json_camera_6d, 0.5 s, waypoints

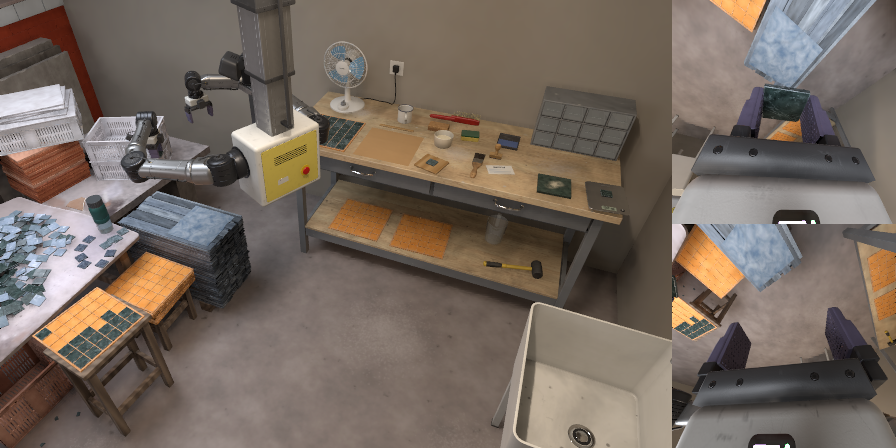R -641 -511 2240, 1 76 65, 76 -43 49, 94. L -848 -339 2238, 0 75 66, -2 -66 75, 47. Base. Camera 2222, -1 -76 -65
{"right": {"position": [-0.641, -0.511, 2.240], "rotation": [-0.653, -0.491, 0.577, 0.757, -0.432, 0.490], "gripper": 0.094}, "left": {"position": [-0.848, -0.339, 2.238], "rotation": [-1.000, 0.016, -0.011, -0.019, -0.659, 0.752], "gripper": 0.047}, "base": [0.000, 0.000, 0.000]}

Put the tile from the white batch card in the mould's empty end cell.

{"right": {"position": [-0.641, -0.511, 2.240], "rotation": [-0.653, -0.492, 0.576, 0.757, -0.431, 0.491], "gripper": 0.094}, "left": {"position": [-0.847, -0.338, 2.238], "rotation": [-1.000, 0.017, -0.011, -0.019, -0.657, 0.753], "gripper": 0.041}, "base": [0.057, 0.028, 0.211]}
